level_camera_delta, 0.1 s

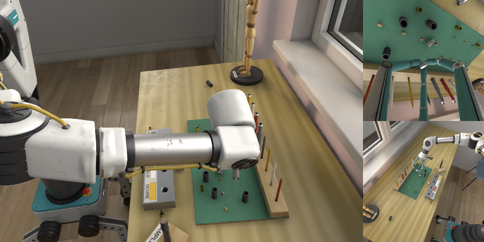R 105 606 513, 14 92 37, 7 -38 92, 14, tips 0 -13 200, 11 7 199, -12 8 200. Base. Camera 1411, -5 65 76, 100 8 0

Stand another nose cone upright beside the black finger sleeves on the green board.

R493481470536545514486t500507498i492495497m510493496 B500500500
